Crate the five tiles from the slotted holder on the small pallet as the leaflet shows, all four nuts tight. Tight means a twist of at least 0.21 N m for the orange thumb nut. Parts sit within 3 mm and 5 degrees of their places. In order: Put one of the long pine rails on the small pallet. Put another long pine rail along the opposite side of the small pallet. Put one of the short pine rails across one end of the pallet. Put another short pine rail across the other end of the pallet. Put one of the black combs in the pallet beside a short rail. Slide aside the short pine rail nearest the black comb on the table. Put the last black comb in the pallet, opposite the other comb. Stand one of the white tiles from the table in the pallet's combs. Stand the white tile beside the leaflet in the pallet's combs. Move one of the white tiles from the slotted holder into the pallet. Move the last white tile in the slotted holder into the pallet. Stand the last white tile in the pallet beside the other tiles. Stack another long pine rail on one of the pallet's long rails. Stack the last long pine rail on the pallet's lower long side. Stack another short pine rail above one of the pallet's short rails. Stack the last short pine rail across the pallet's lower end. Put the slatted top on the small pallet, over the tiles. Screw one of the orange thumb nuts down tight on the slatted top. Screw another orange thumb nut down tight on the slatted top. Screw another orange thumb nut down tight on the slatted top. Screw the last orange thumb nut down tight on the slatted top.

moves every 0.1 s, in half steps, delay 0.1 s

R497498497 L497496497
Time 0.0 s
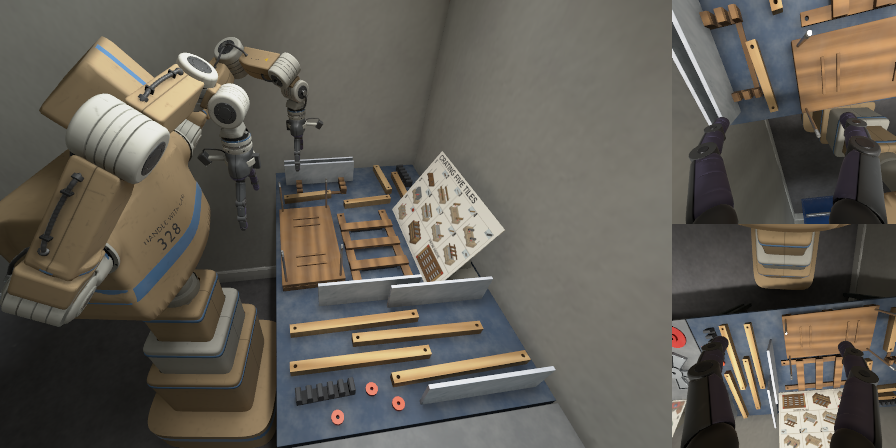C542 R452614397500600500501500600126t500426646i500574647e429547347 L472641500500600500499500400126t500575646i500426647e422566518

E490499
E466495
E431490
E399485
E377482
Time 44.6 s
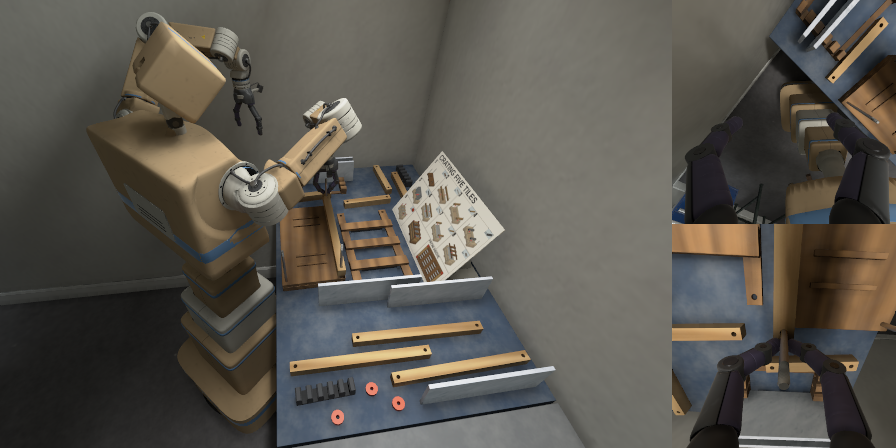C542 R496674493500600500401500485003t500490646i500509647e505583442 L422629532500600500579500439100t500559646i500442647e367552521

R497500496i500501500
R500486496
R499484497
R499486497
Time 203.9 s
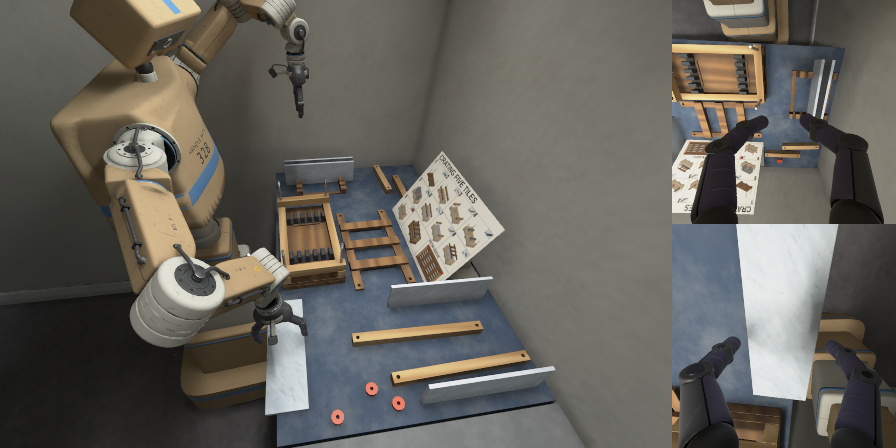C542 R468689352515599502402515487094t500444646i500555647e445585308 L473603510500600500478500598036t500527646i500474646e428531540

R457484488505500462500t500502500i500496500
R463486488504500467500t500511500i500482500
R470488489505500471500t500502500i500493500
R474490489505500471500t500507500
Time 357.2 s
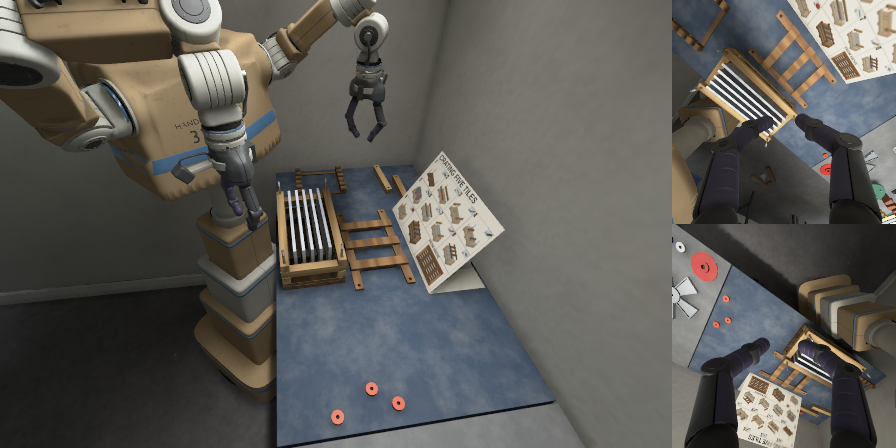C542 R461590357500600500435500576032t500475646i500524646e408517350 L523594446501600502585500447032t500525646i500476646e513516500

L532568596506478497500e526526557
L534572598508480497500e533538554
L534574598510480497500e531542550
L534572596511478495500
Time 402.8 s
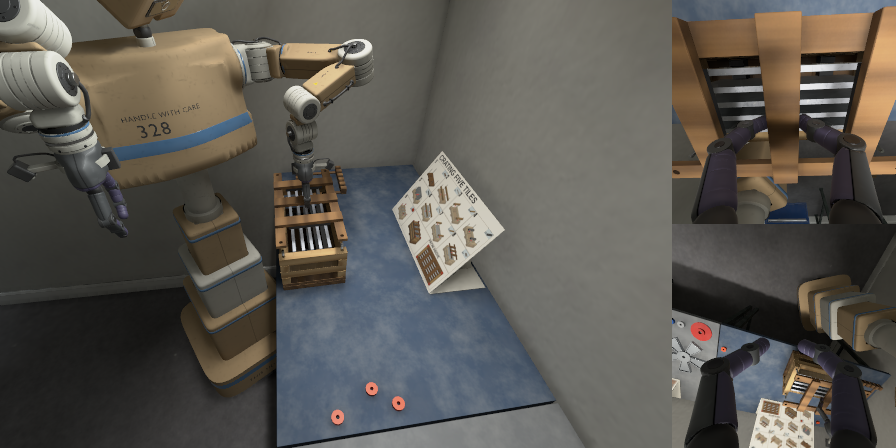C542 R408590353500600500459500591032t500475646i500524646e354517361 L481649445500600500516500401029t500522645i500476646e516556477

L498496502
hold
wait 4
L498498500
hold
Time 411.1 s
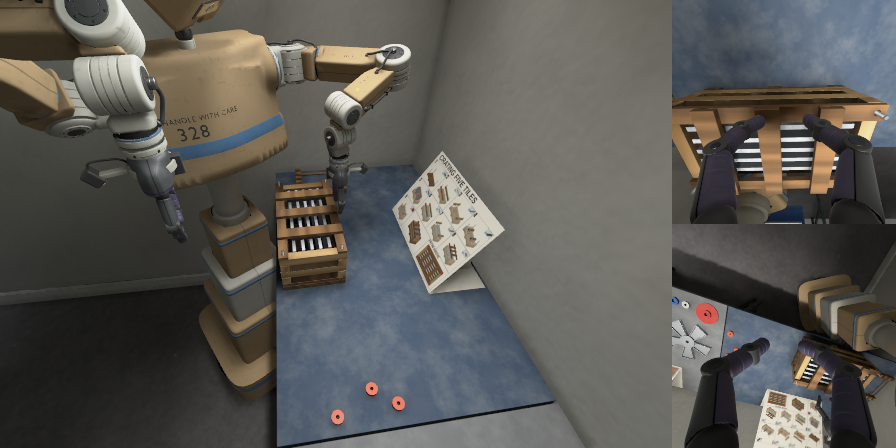C542 R435590350500600500457500590032t500475646i500524646e381517356 L508651444500600500521500402043t500530646i500470647e541557477

L563496563500460500500t500500501i500501500e520492598
L582498580500448500500t500500501e517504631
L593498590500442500500i500499500e505508645
L591498591500440500500t500499500
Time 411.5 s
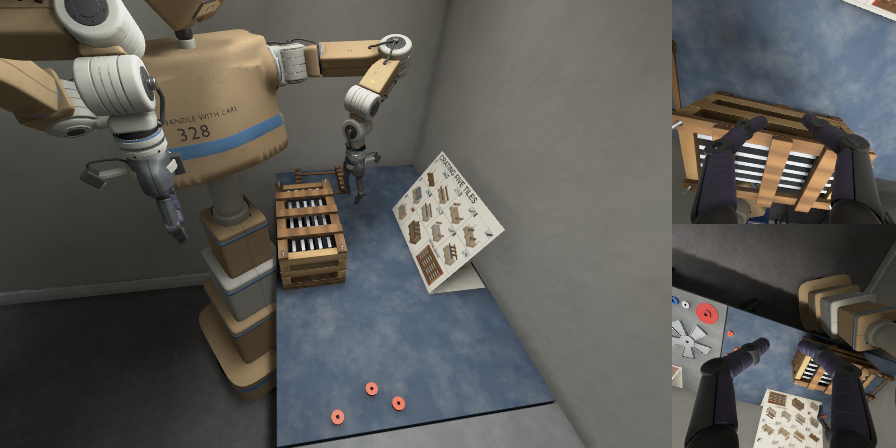C542 R435590350500600500457500590032t500475646i500524646e381517356 L523651459499600499552500415040t500529647i500472647e544557502

L591496591502440498500
L591498589502442498500t500500499
L591496589502442498500
L593496590502440500500
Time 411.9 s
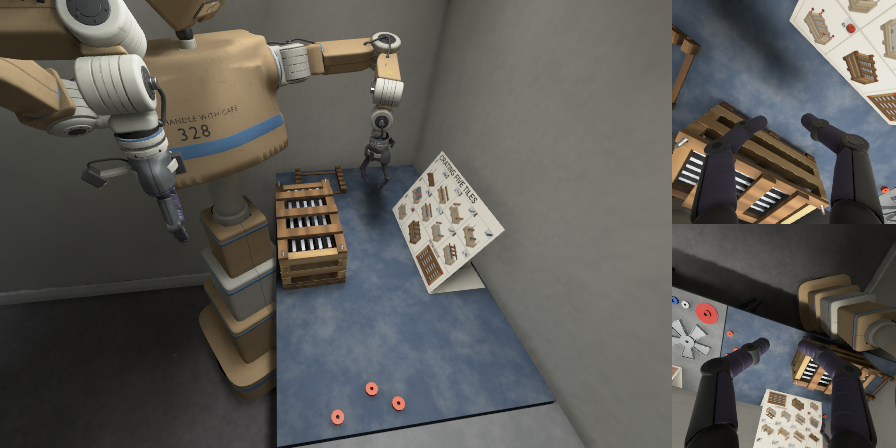C542 R435589350500600500457500590032t500475646i500524646e381517356 L543651477499600499583500444040t500529646i500472646e538561527

L591496589502442498500
L593496588502440498500
L591496587502442498500
L593496588502440498500
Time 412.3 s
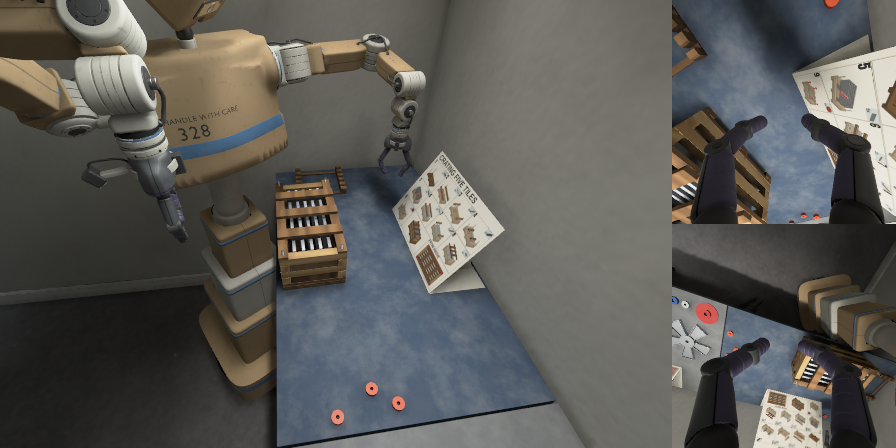C542 R435589350500600500457500590032t500475646i500524646e381517356 L562651496499600499598501482040t500529646i500472646e533564536

L593496588502440498500
L593496586502442498500
L591498585504442497500
L588500583504444497500
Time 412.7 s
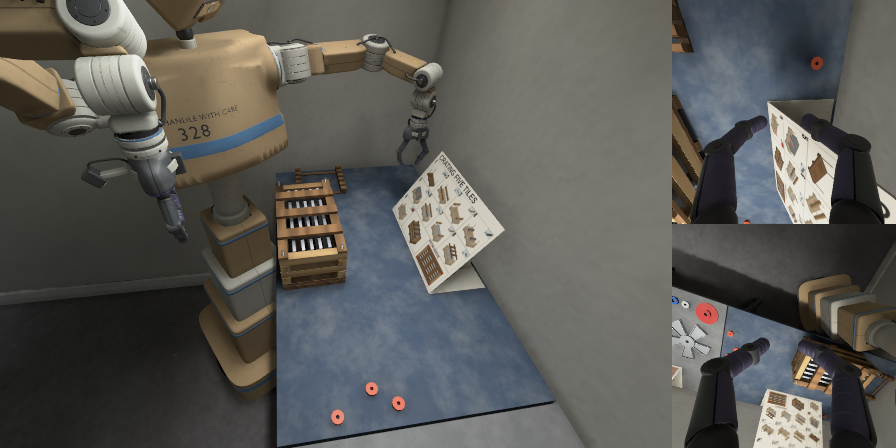C542 R435589350500600500457500590032t500475646i500524646e381517356 L581651514498600499597502524040t500529646i500472646e535564533

L578512571504452497500
L559528553504462497500e538532397
L537538529503478495500e522544424
L517540507
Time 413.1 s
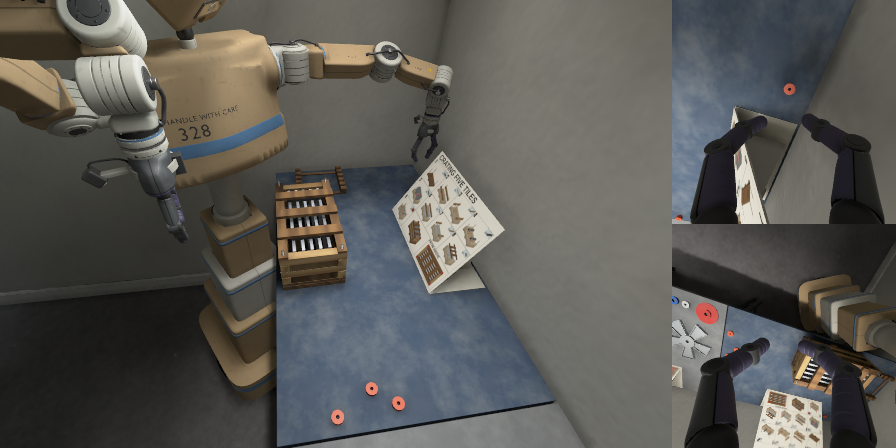C542 R435590350500600500457500590032t500475646i500524646e381517356 L594657526499600500587501550040t500529646i500473646e542569516

L502530498
hold
L495500497
hold
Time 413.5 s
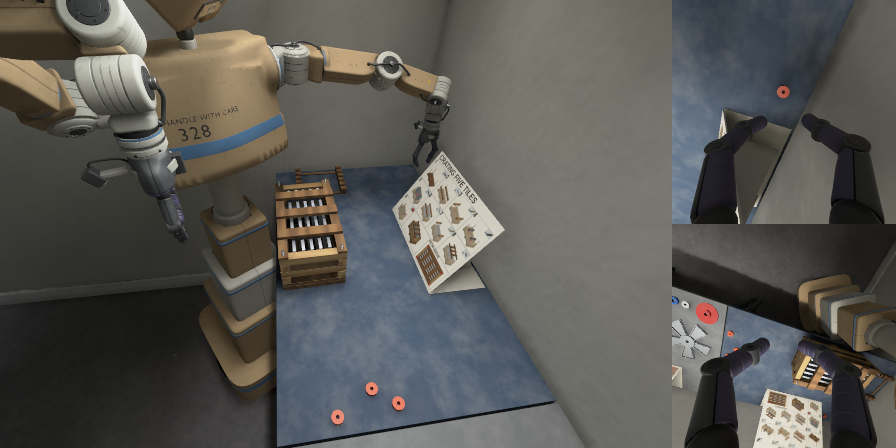C542 R435589350500600500457500590032t500475646i500524646e381517356 L594661526500600500587500550040t500529646i500473646e542572515

hold
R496504501 L496502499
R496518501e506520501 L494514499e502528488
R496534501e506538501 L494532499e502548488
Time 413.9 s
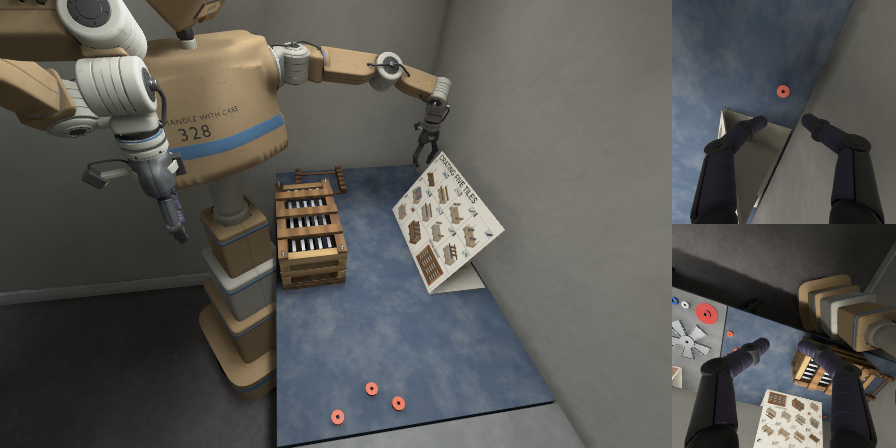C542 R435591350500600500457500590032t500475646i500524646e381518356 L595663526500600500587500550040t500529646i500473646e542574514

R496548501e506552499 L494546501e502560488
R496554501e505552495 L496554501e500562486
R496550501e506548497 L494548499e500556490
R496542501e506544501 L494538499e501548494
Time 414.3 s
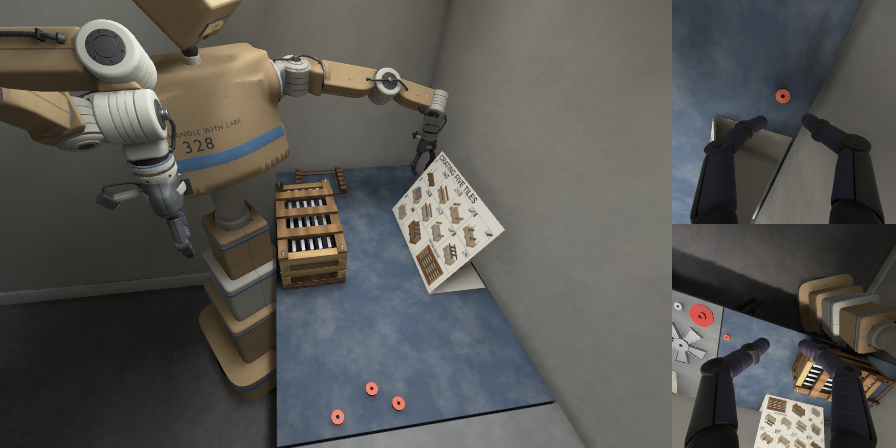C542 R435602350500600500457500590032t500475646i500524646e381529355 L595674526500600500587500550040t500529646i500473646e542586512

R496542503e506546501 L494538501e501548496
R496544503e506546501 L494542501e501550494
R496540501e506544501 L494538499e501548494
R496534501e507540503 L494532499e501542496
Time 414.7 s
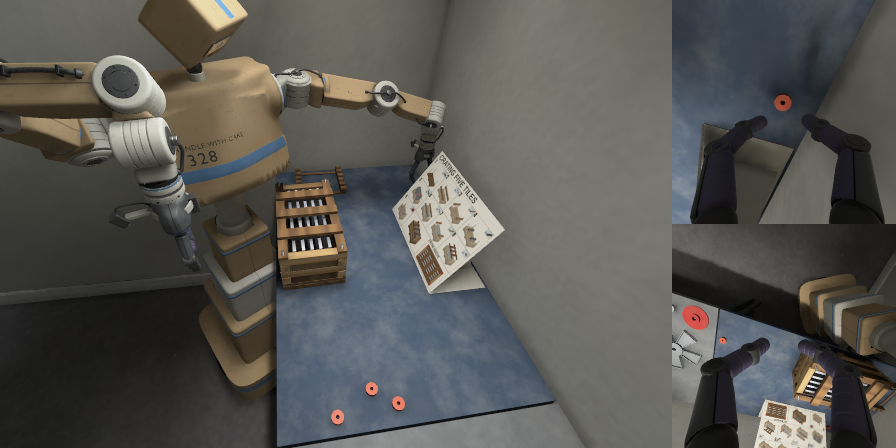C542 R435611350500600500457500590032t500475646i500524646e381538355 L595683526500600500587500550040t500529646i500473646e542595512

R496524501e505534507 L494522499e502534498
R496512501 L494510501e502520498
L494500499
hold
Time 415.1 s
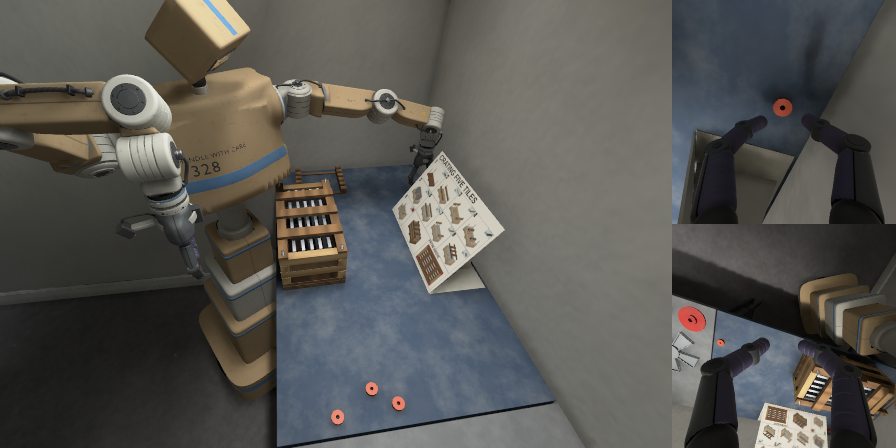C542 R435614350500600500457500590032t500475646i500524646e381542356 L595686526500600500587500550040t500529646i500473646e542599512

hold
hold
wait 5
L492494499
hold
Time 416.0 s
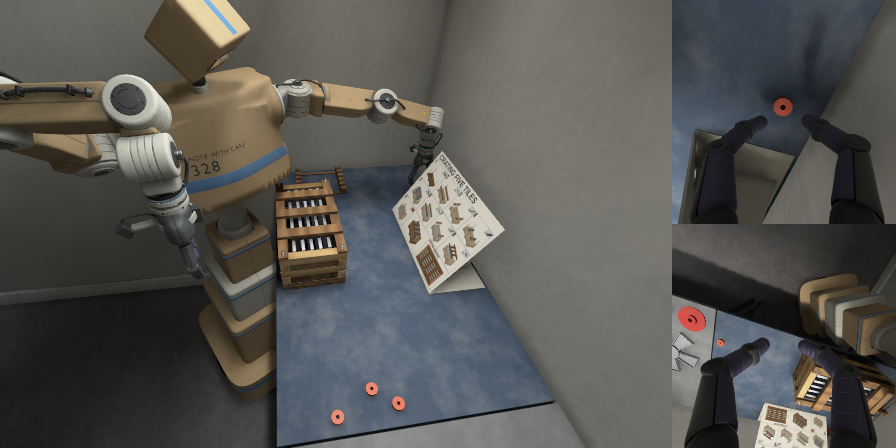C542 R435615350500600500457500590032t500475646i500524646e381542356 L595686526500600500587500550040t500529646i500473646e542599512

L492494499
hold
hold
L494514501
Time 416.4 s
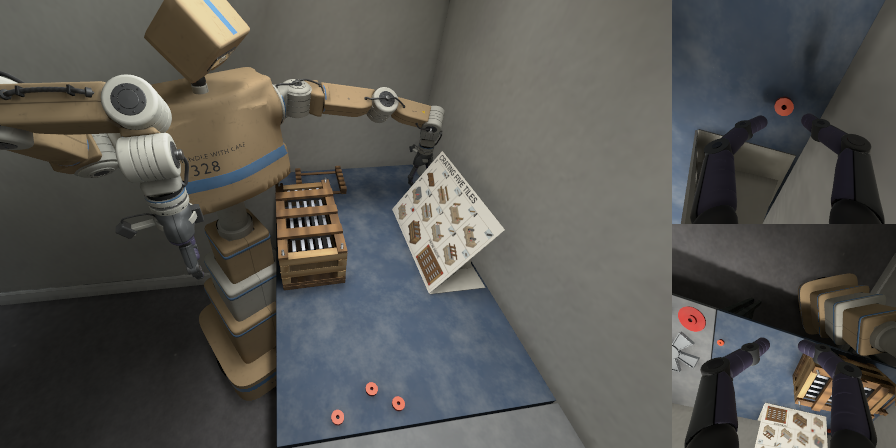C542 R435615350500600500457500590032t500475646i500524646e381542356 L594686526500600500587500550040t500529646i500473646e542598513

L494532501
L494538501
L494532501
L496528501
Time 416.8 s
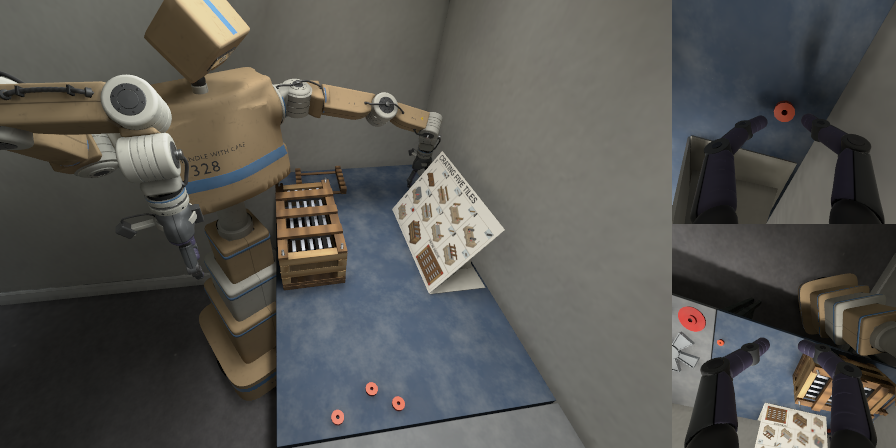C542 R435615350500600500457500590032t500475646i500524646e381542356 L594693526500600500587500550040t500529646i500473646e542604511

L496522499
L496512499
hold
hold
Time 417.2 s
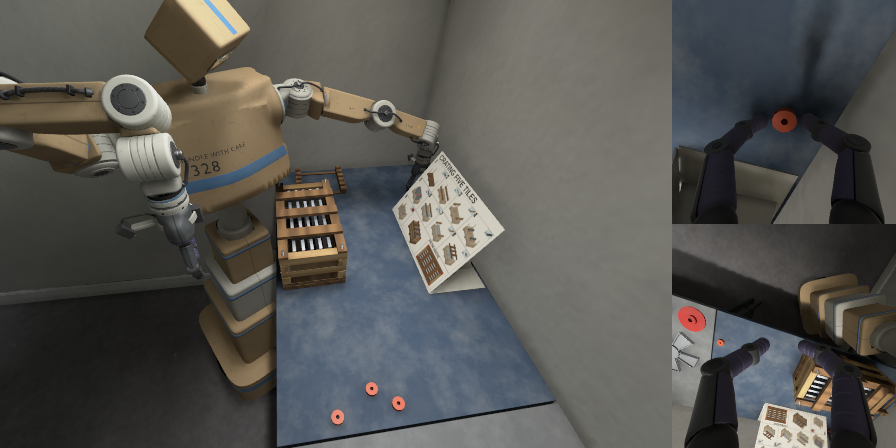C542 R435615350500600500457500590032t500475646i500524646e381542356 L594697526500600500587500550040t500529646i500473646e541607510

hold
L494496501
L494500501
L494502499
L494504499
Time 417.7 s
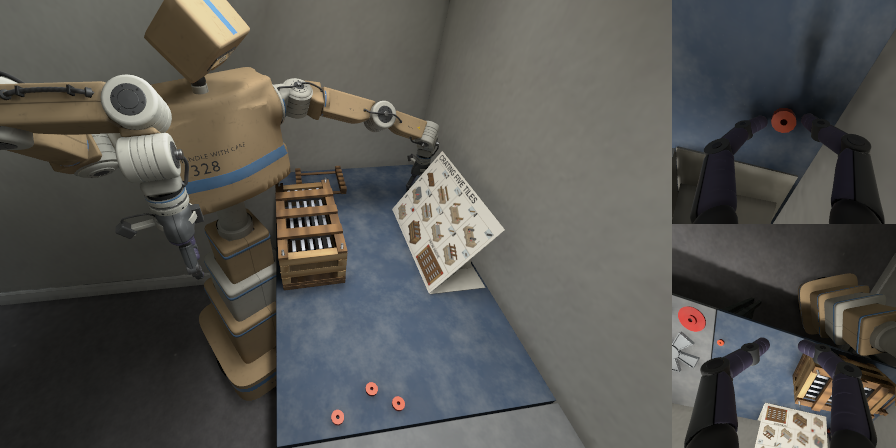C542 R435615350500600500457500590032t500475646i500524646e381542356 L594698526500600500587500550040t500529646i500473646e541608510

L496504499
L496494501
Li500499501
hold
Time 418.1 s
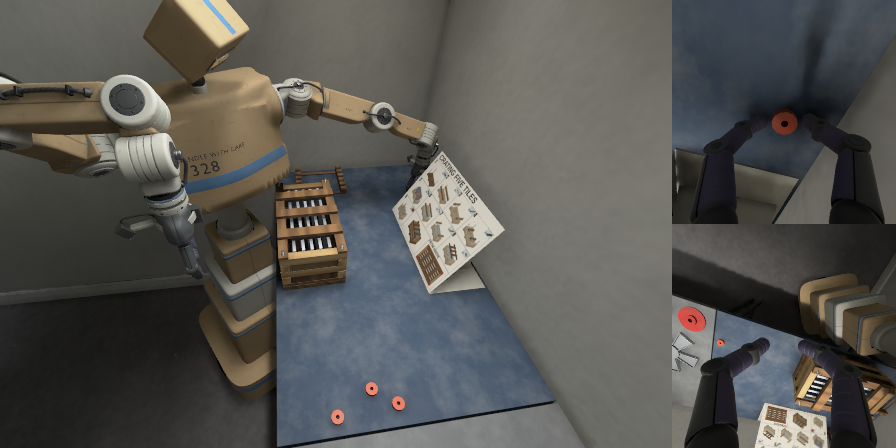C542 R435615350500600500457500590032t500475646i500524646e381542356 L594698526500600500587500550040t500529646i500472646e541608510

hold
L494496499
hold
Lt500494500i500507500
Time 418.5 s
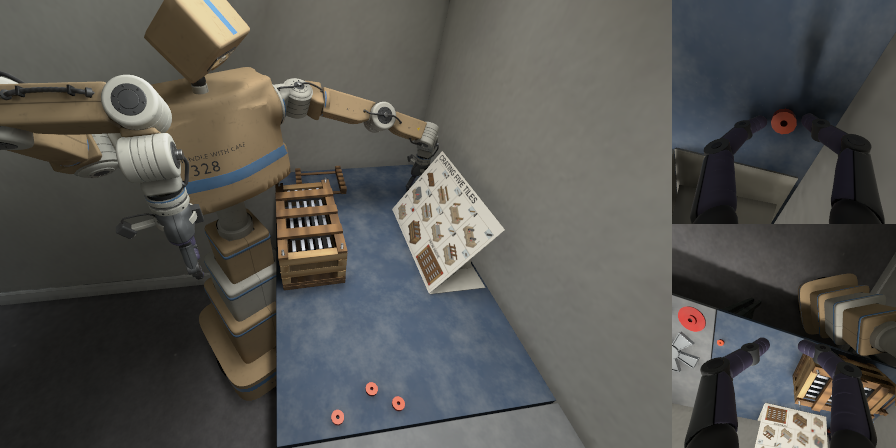C542 R435615350500600500457500590032t500475646i500524646e381542356 L594698526500600500587500550040t500529646i500472647e541608510

Lt500499500i500502499
Lt500496499i500508498
Lt500492498i500513496
Lt500489497i500516495
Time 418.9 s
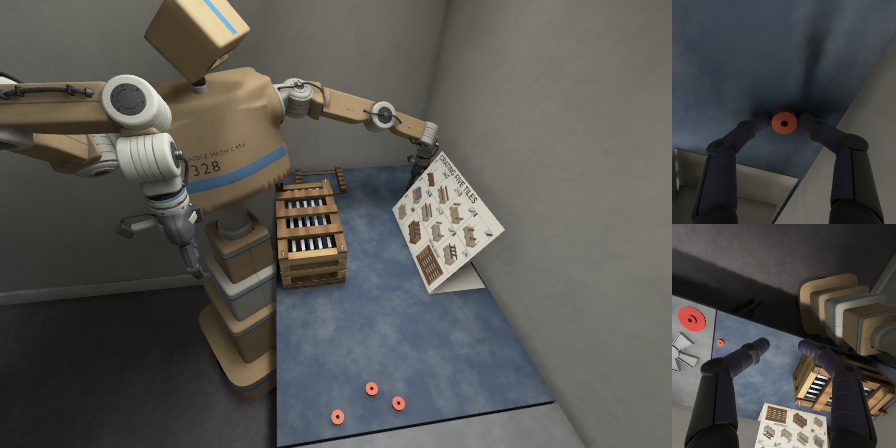C542 R435615350500600500457500590032t500475646i500524646e381542356 L594698526500600500587500550031t500525645i500478645e541608510

Lt500502501i500497501
Lt500499500i500502500
Lt500494498i500509498
Lt500491497i500514496
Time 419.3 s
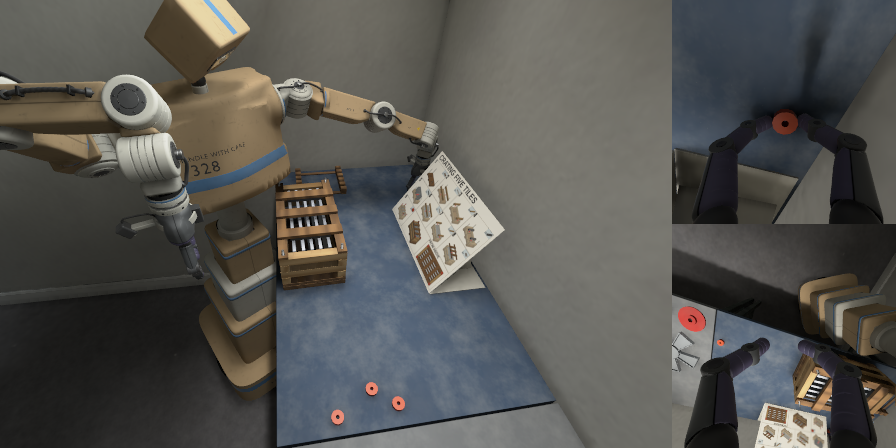C542 R435615350500600500457500590032t500475646i500524646e381542356 L594698526500600500587500550027t500524645i500480645e541608510

Li500512496
Lt500490498i500513496
hold
hold
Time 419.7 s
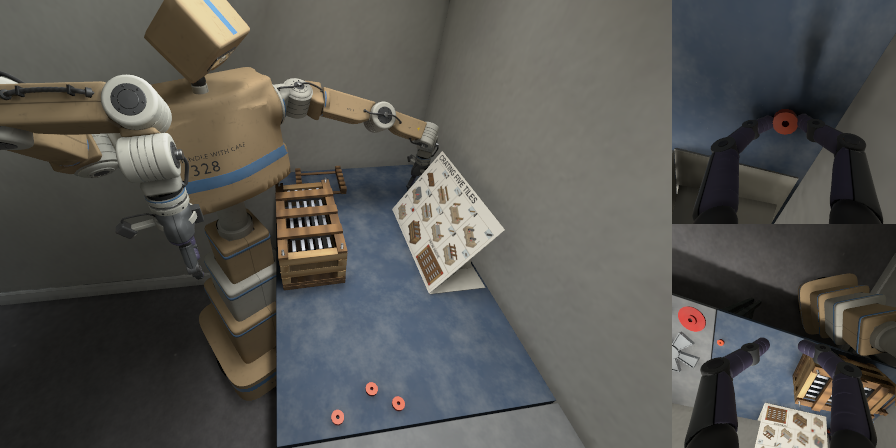C542 R435615350500600500457500590032t500475646i500524646e381542356 L594698526500600500587500550024t500522645i500481645e541608510

L496486501t500490497i500514496
L496474499
L494456499
L488448498
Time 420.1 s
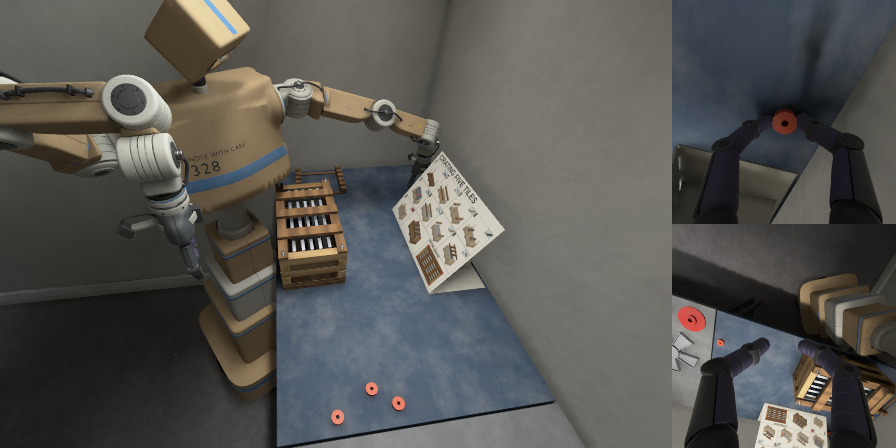C542 R435615350500600500457500590032t500475646i500524646e381542356 L594694526500600500587500550024t500522646i500481646e541604511

L468454491498496502500e494440562
L450462480e479438595
L436468470500494500500e467454598
L416476459500492500500
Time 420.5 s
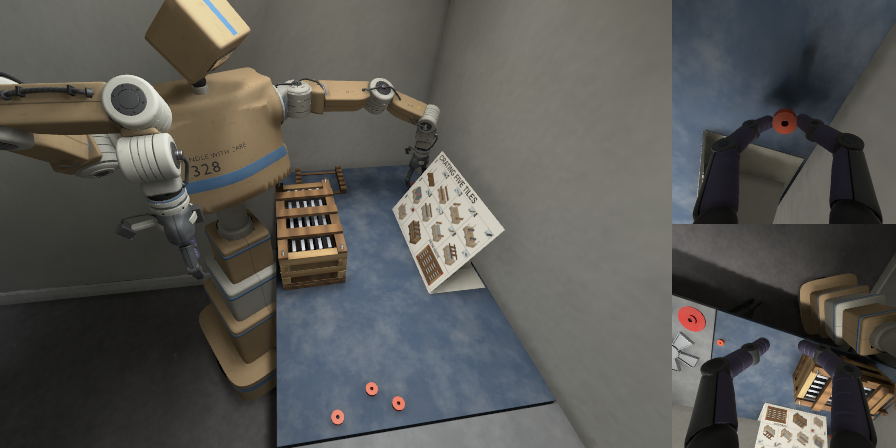C542 R435615350500600500457500590032t500475646i500524646e381542356 L587686522500600500585500552024t500522646i500481646e538593528

L402476447500490500500
L395480440498488500500
L396478436498488502500
L412476429499488504500
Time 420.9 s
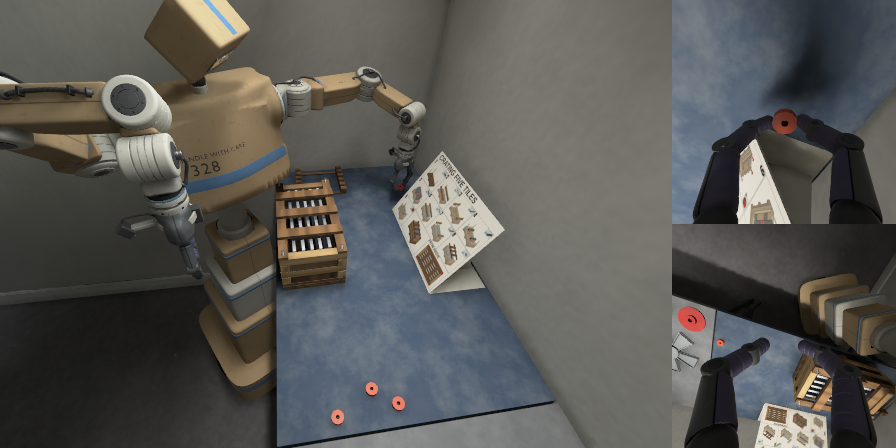C542 R435615350500600500457500590032t500475646i500524646e381542356 L568682511502600501581498559024t500522646i500481646e529590542

L428468418499488504500
L451462407499488504500
L463456399499486504500
L474458403501488504500
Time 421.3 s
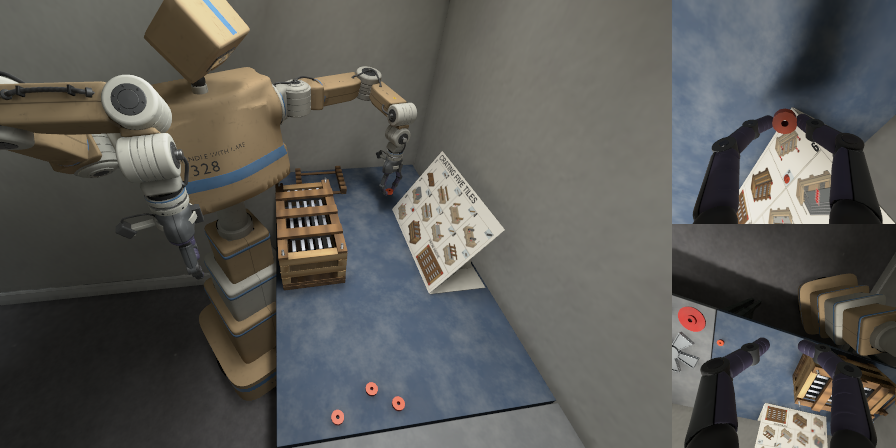C542 R435615350500600500457500590032t500475646i500524646e381542356 L557675493501600500575499566024t500522646i500481646e533590537

Re506500501 L480462414500490502500e536486435
L485462419500490502500e532472434
L488454411500488502500e531458418
L484450397500488502500e530446408
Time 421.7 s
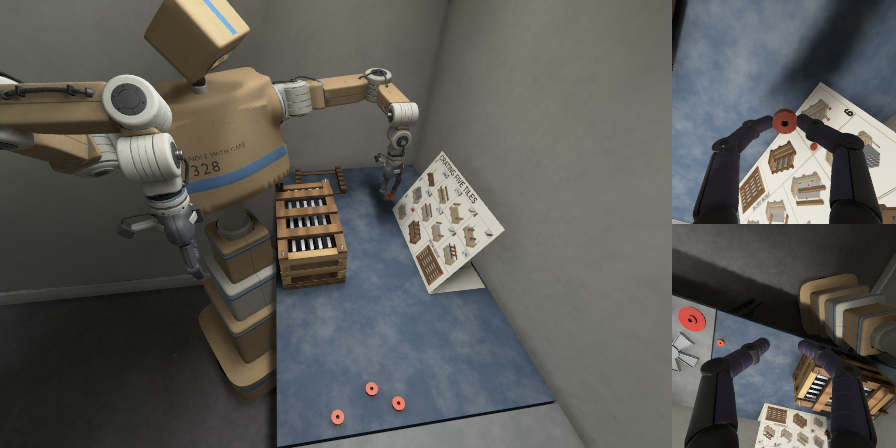C542 R435615350500600500457500590032t500475646i500524646e381542356 L554667475500600501570500571024t500522646i500481646e540585523

L481448392500488500500e522442397
L475448393500486500500e512436395
L465454394498484500500e502438396
L456462402498484500500e493448404
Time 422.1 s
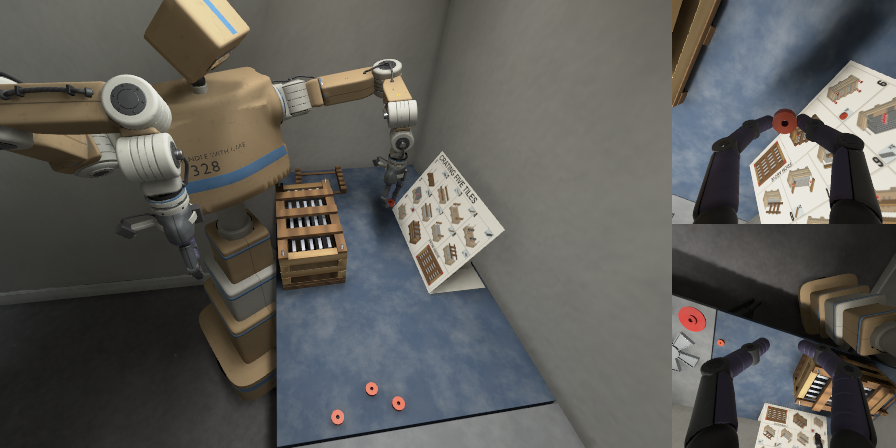C542 R435615350500600500457500590032t500475646i500524646e381542356 L550657452500600501562499578024t500522646i500481646e543572502

L440470406498482502500e487458405
L429474408500480502500e480464402
L418478408500480500500
L415482410498480500500
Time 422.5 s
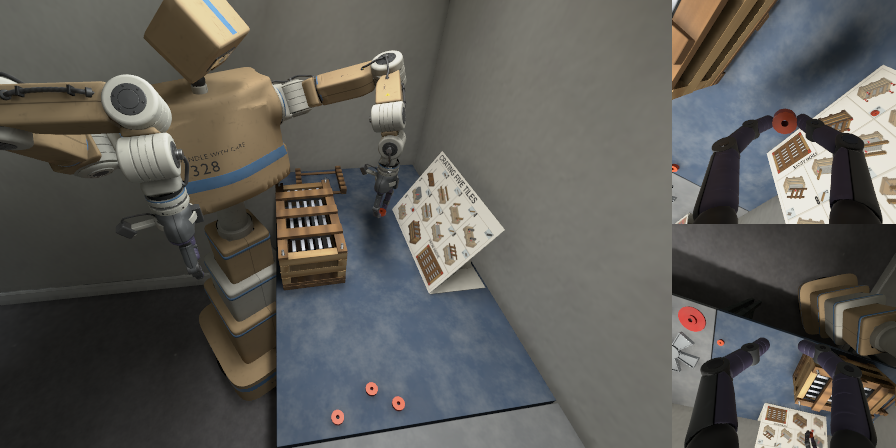C542 R435615350500600500457500590032t500475646i500524646e381542356 L537652433500600501551499586024t500522646i500481646e539564483

L411484411498480502500e467488406
L411488413498482502500e454478404
L412492419500484500500e449484407
L415496426498488500500e450498417
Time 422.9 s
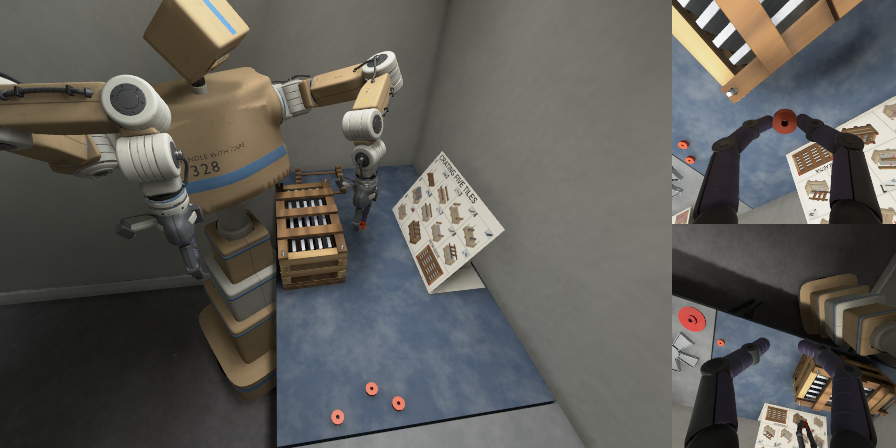C542 R435615350500600500457500590032t500475646i500524646e381542356 L519650415500600502540499592024t500522646i500481646e530560464

L428498441498492500500
L451498459498494500500
L475498482
hold
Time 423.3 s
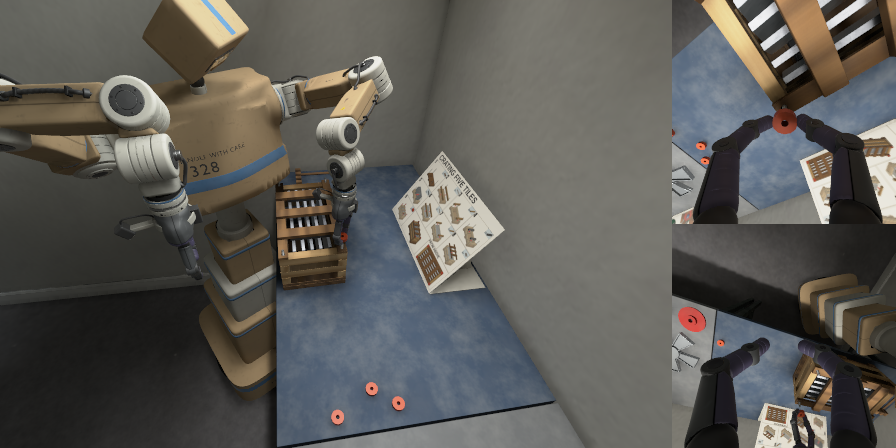C542 R435615350500600500457500590032t500475646i500524646e381542356 L508650406500600501535499594024t500522646i500481646e524561454

hold
hold
Lt500491497i500515494
hold
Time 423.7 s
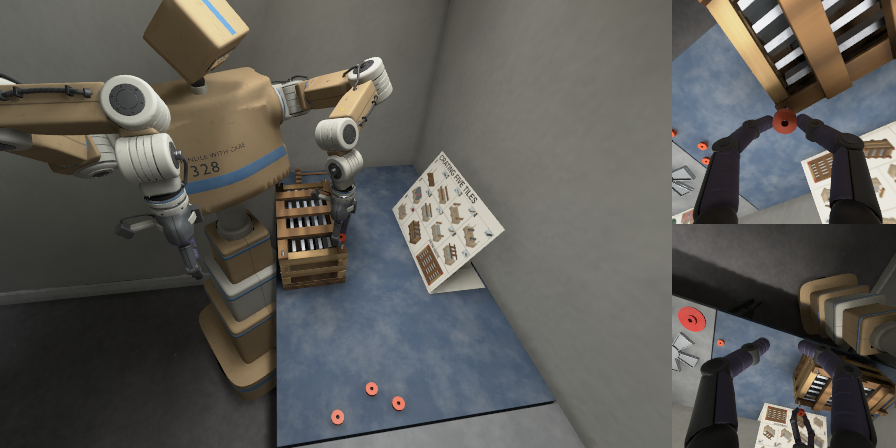C542 R435615350500600500457500590032t500475646i500524646e381542356 L508651406500600501535499593024t500522646i500481646e524561454

hold
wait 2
L501498504
L503498506
hold
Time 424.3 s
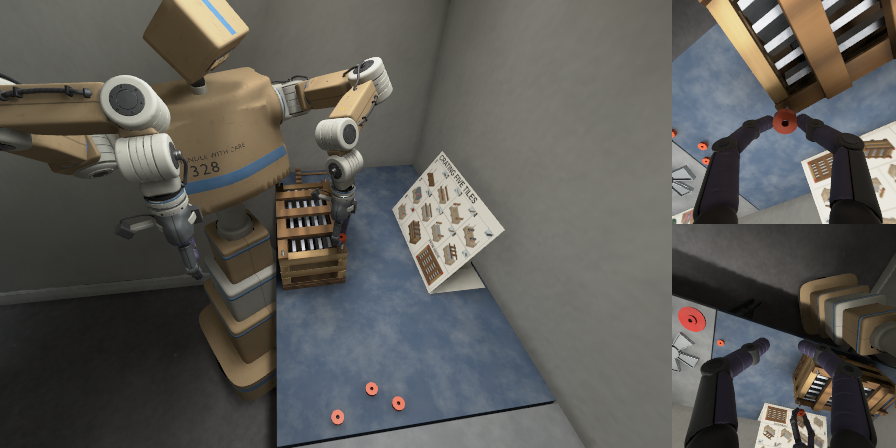C542 R435615350500600500457500590032t500475646i500524646e381542356 L508651406500600501535500593024t500522646i500482646e524561454

hold
hold
L500502502500470500500
L503504504500438500500
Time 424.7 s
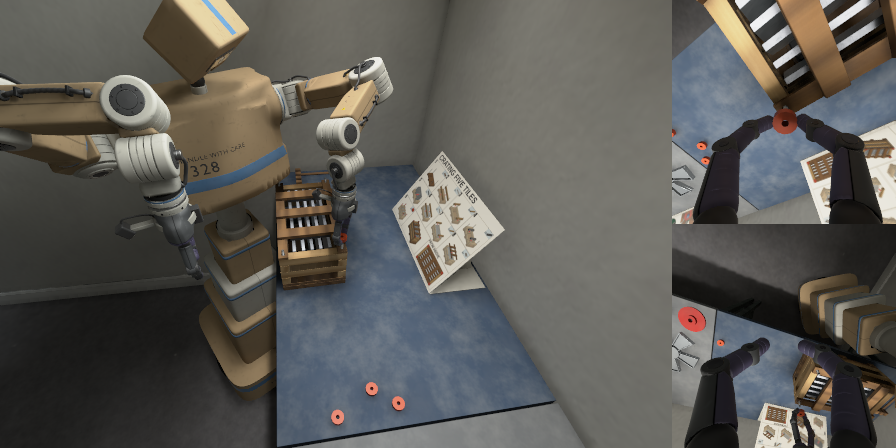C542 R435615350500600500457500590032t500475646i500524646e381542356 L509651406500600501534500594024t500522646i500482646e525562454

L503506504500422502500e504510499
L503506504500420502500e500502498
L501506504500422500500
L500506502500428500500
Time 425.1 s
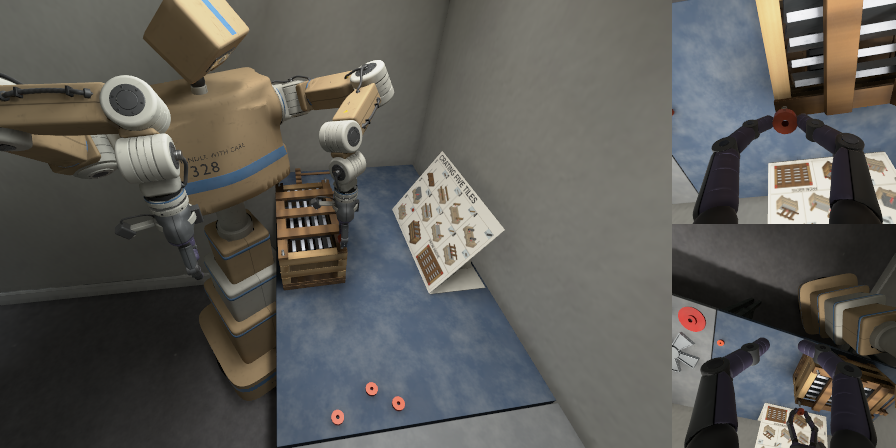C542 R435615350500600500457500590032t500475646i500524646e381542356 L509652406498600501481499598024t500522646i500482646e526563455

L500504502500452500500
hold
hold
hold
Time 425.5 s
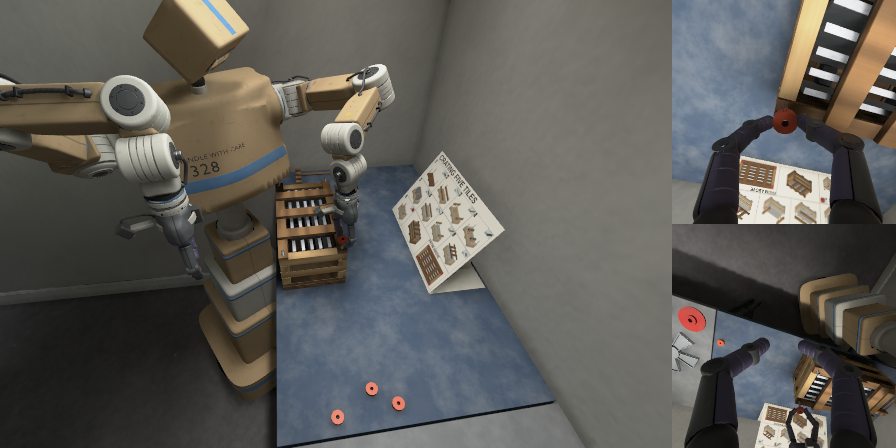C542 R435615350500600500457500590032t500475646i500524646e381542356 L510653406498600500455499589024t500522646i500482646e526565455

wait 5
Lt500486495i500521491
L496500503t500484494i500523490
L496502501t500483494i500524490
L496504501
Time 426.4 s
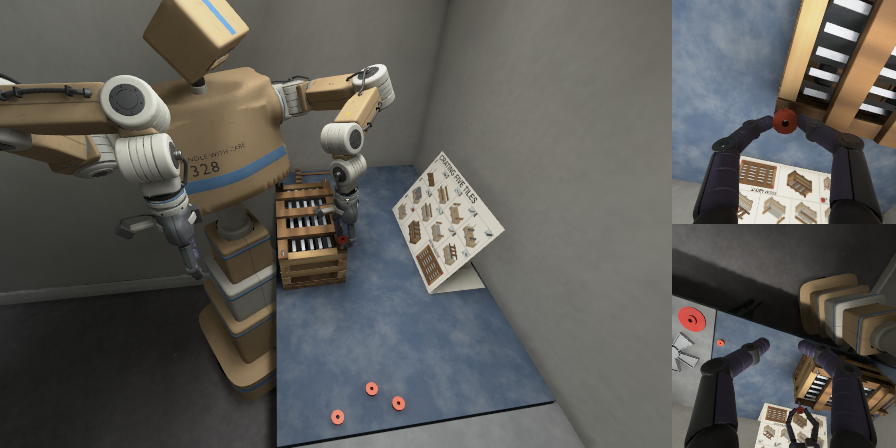C542 R435615350500600500457500590032t500475646i500524646e381542356 L509654406498600500455499589023t500522645i500482645e526565454

L498502502
L499502504i500524489
hold
L496500503
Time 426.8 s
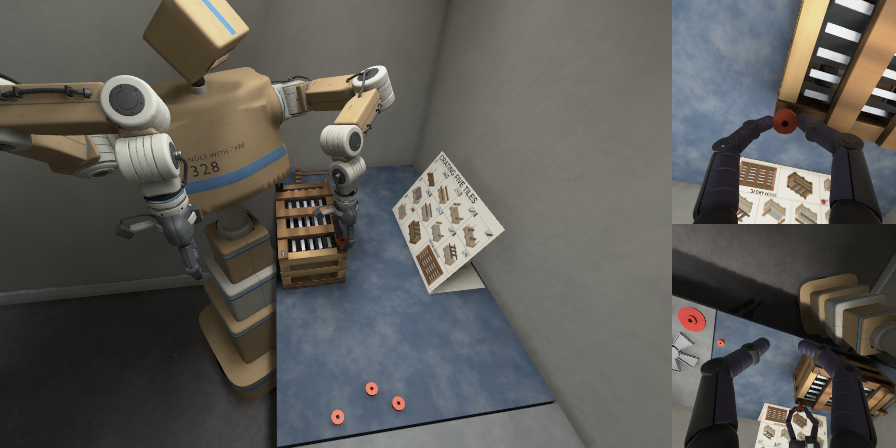C542 R435615350500600500457500590032t500475646i500524646e381542356 L509655406498600500455499589023t500521646i500482646e527566454

hold
L498500500
hold
L500500502
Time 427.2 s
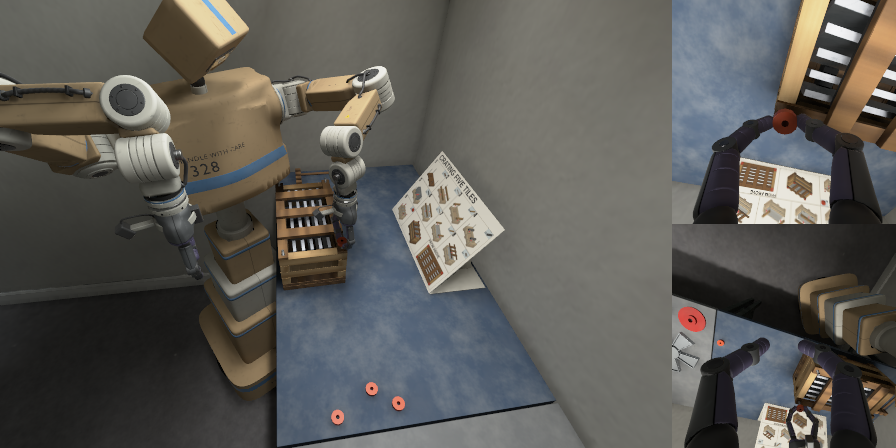C542 R435615350500600500457500590032t500475646i500524646e381542356 L509655406498600500455499589023t500521646i500482646e526566454

L501502504
L499504504
L498506502
L498508502
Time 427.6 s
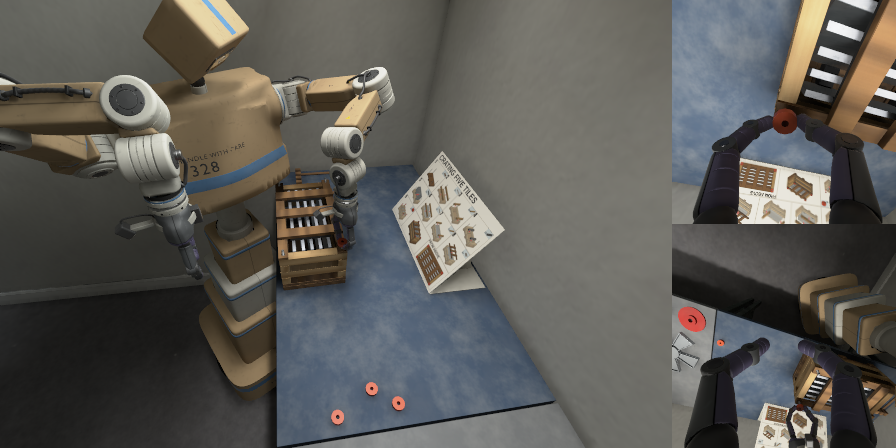C542 R435615350500600500457500590032t500475646i500524646e381542356 L509656406498600500455499589023t500521646i500482646e527567454

L498506502
L498502502
hold
hold
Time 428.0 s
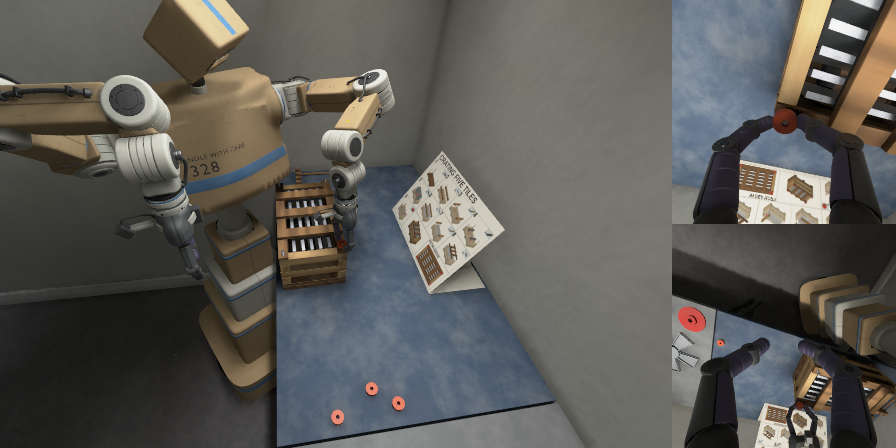C542 R435615350500600500457500590032t500475646i500524646e381542356 L509658406498600500455499589023t500521646i500482645e527568454

L498498502t500484494i500523490
L498498502500506500500t500485495i500521491
L498498502500544500500t500486495i500520492e493492495
L498498502498584500500t500487496i500519493
L498498502498608500500i500518493
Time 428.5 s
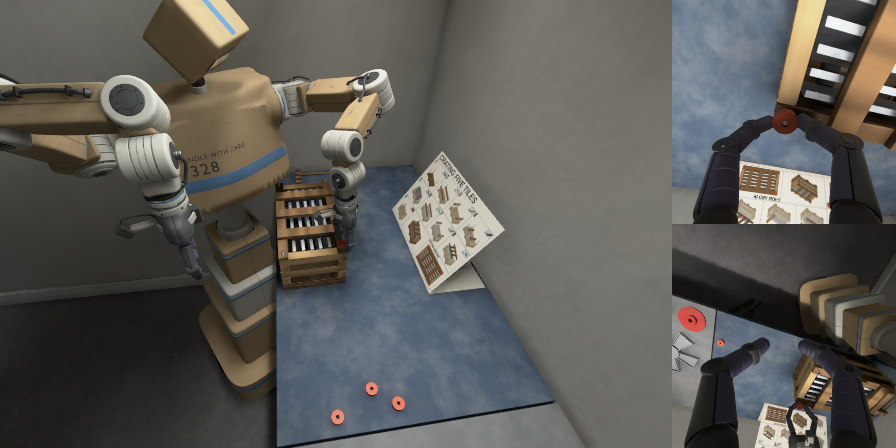C542 R435615350500600500457500590032t500475646i500524646e381542356 L509658406498600501473499596023t500521646i500482646e526566454

L498498502498614500500t500488496e487480494
L500498502498614500500i500517493
L500498502498612500500i500517494
L500498502498612500500i500516494
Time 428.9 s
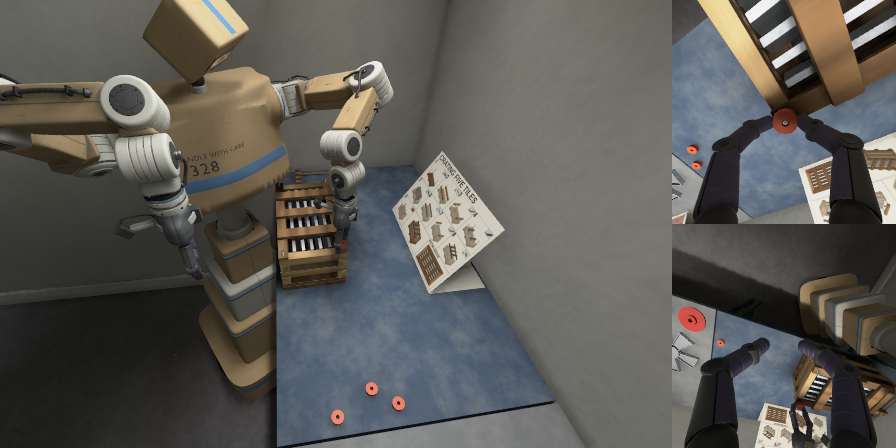C542 R435615350500600500457500590032t500475646i500524646e381542356 L509658406498600500550501587023t500522646i500482646e524562453

L500498500498612500500t500489496e483480493
L500498500498612500500e487488494
L500498500498614500500
L500498500498610500500
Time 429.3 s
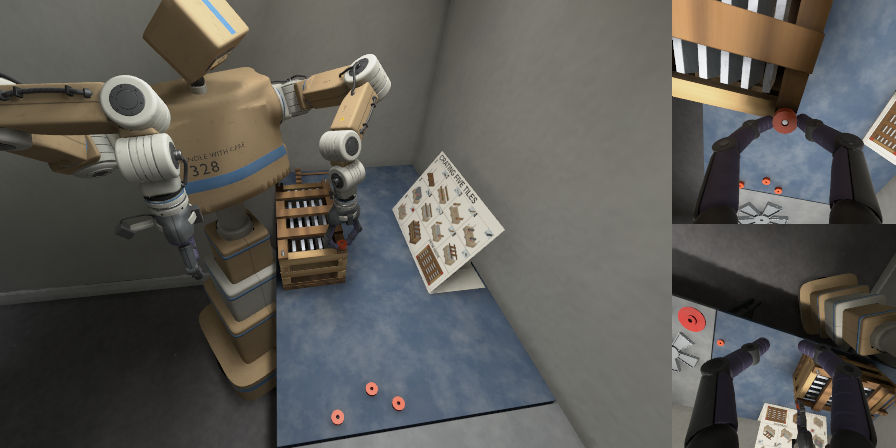C542 R435615350500600500457500590032t500475646i500524646e381542356 L509658407498600501597502524023t500521646i500482646e522559453

L500498500496612501500e500502498
L500498500496612501500
L500498500496614501500e504508499
L500498500498610498500
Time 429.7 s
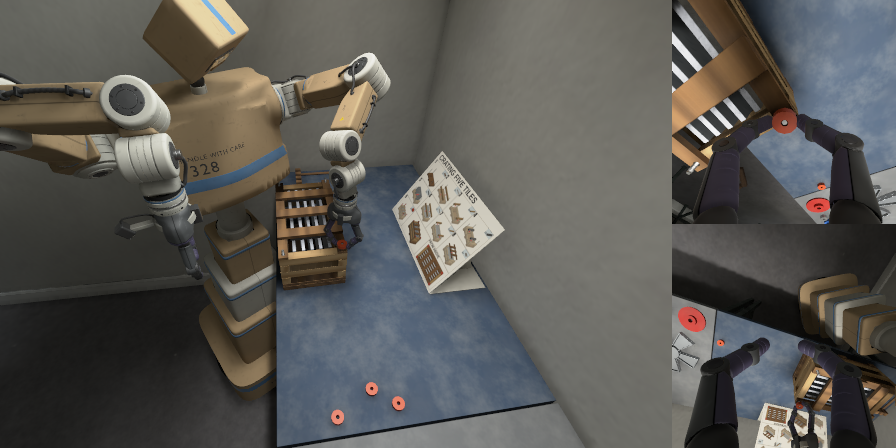C542 R435615350500600500457500590032t500475646i500524646e381542356 L509658407498600501585502447023t500521645i500481646e522559453

L500498498498610498500t500489497i500519493e502506498
L500496498498614500500
L500498498496612501500e504506499
L500498498496614501500
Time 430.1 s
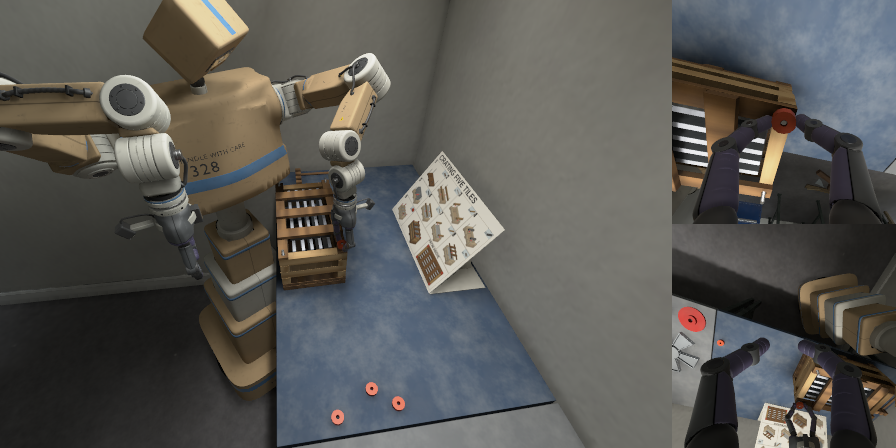C542 R435615350500600500457500590032t500475646i500524646e381542356 L509658407498600501523501403023t500520646i500480646e522559453

L498498500496614501500t500492497i500517493e502506498
L498498500498612500500t500493498i500515495
L498498498498610500500t500494498i500514495e504508499
L498496498496614501500
